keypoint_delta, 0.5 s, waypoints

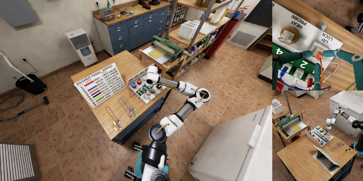R 119 813 516, -2 100 -1, -75 -2 -66, 28, tips 0 -21 199, 18 10 199, -17 9 199. Base. Head -71 56. Camera 900, 0 83 56, 100 0 0

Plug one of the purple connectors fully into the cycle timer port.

R444428452509503481469492482t500493500i507506500m492505500 B500500500
